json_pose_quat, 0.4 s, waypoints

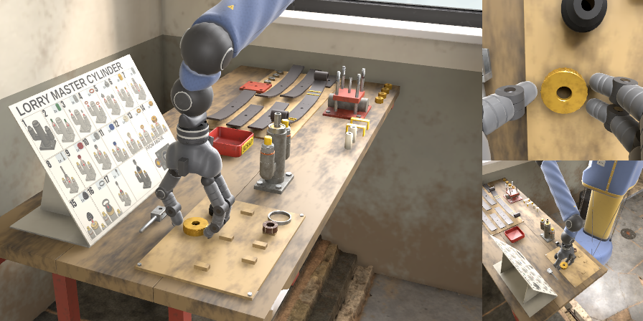R 888 67 23, -1 -2 -100, -94 35 0, 55, tips 0 -39 176, 15 38 178, -15 38 178. Base. Camera 775 1106 629, 2 -91 -41, -100 -3 2
{"arm": {"position": [0.888, 0.067, 0.023], "rotation": [0.007, 0.569, -0.823, 0.005], "gripper": 0.055, "thumb": [0.000, -0.039, 0.176], "index": [0.015, 0.038, 0.178], "middle": [-0.015, 0.038, 0.178]}, "base": [0.000, 0.000, 0.000]}

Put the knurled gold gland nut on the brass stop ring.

{"arm": {"position": [0.888, 0.066, 0.023], "gripper": 0.041, "thumb": [0.000, -0.036, 0.176], "index": [0.015, 0.028, 0.178], "middle": [-0.015, 0.030, 0.178]}}
